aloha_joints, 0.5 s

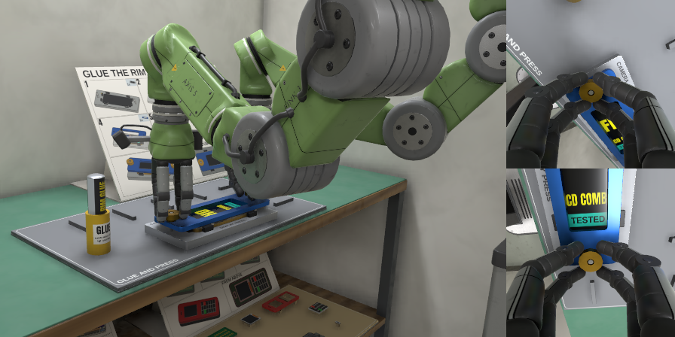R joints -15 -11 39 88 113 155 132, 436 -105 907, 0 0 -100, 100 -6 0, 14, tips 18 -15 147, 18 15 146, -18 15 147, -18 -15 147. L joints -16 -12 42 84 64 -153 -133, 442 95 909, 0 0 -100, 84 -55 0, 5, tips 19 10 146, 18 -11 147, -18 -6 145, -18 11 146. Torso joints 771. Base. Camera -182 646 1192, 62 -75 -24, -76 -64 4
[-0.277, -0.202, 0.738, 1.463, 1.123, -2.667, -2.322, 0.04, 0.019, 0.010, 0.146, 0.018, -0.011, 0.147, -0.018, -0.006, 0.145, -0.018, 0.011, 0.146, -0.255, -0.199, 0.679, 1.536, 1.981, 2.712, 2.300, 0.11, 0.018, -0.015, 0.147, 0.018, 0.015, 0.146, -0.018, 0.015, 0.147, -0.018, -0.015, 0.147, 0.771, 0.000, 0.000, 0.000]

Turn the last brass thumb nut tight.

[-0.279, -0.203, 0.749, 1.481, 1.173, -2.731, -2.490, 0.14, 0.018, 0.017, 0.146, 0.018, -0.017, 0.147, -0.018, -0.017, 0.147, -0.018, 0.017, 0.146, -0.253, -0.177, 0.637, 1.567, 1.948, 2.750, 2.480, 0.14, 0.018, -0.017, 0.147, 0.018, 0.017, 0.146, -0.018, 0.016, 0.147, -0.018, -0.017, 0.147, 0.771, 0.000, 0.000, 0.000]
